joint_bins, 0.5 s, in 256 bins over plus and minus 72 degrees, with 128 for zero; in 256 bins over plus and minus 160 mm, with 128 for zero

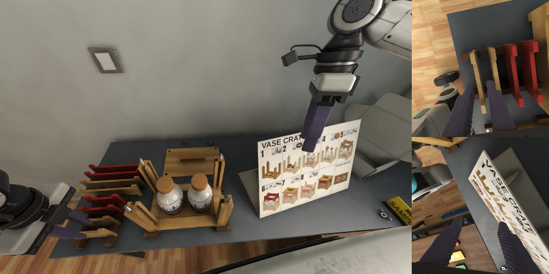R joints 110 66 -92 108 116 -115 -3, 336 -333 311, -29 0 -96, 74 -64 -22, 60. L joints 91 80 -106 134 -101 79 -45, 306 311 111, 0 0 -100, 98 -18 0, 22. Torso joints 391. Base. Head -12 46. Camera 149 -17 581, 68 -15 -72, -21 -98 0

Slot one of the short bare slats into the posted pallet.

154 113 82 100 128 128 67 119 126 129 126 127 126 126 131 44 127 128 128 128 128 128
